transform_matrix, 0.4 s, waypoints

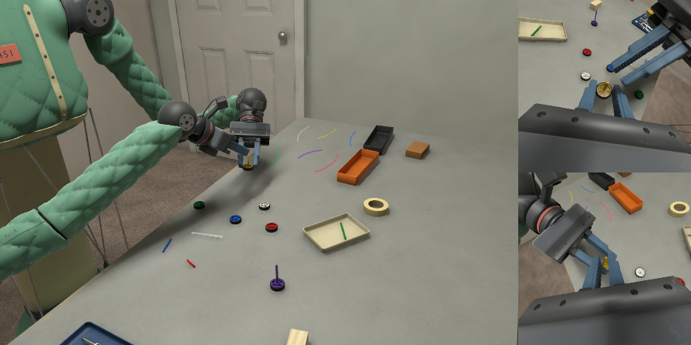R 623 262 919, 23 75 -62, 96 -28 2, 14. L 627 280 874, 46 -72 -52, -81 -58 10, 29. Camera 1267 -483 1376, -55 69 -47, 80 60 -6
right matrix: 0.152 0.961 0.232 0.623 0.599 -0.276 0.752 0.262 0.786 0.025 -0.618 0.919; gripper: 0.014
left matrix: 0.371 -0.808 0.457 0.627 -0.373 -0.580 -0.724 0.280 0.851 0.098 -0.516 0.874; gripper: 0.029

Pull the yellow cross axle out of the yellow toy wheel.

right matrix: 0.155 0.962 0.226 0.629 0.599 -0.273 0.752 0.279 0.785 0.018 -0.619 0.904
left gripper: 0.019
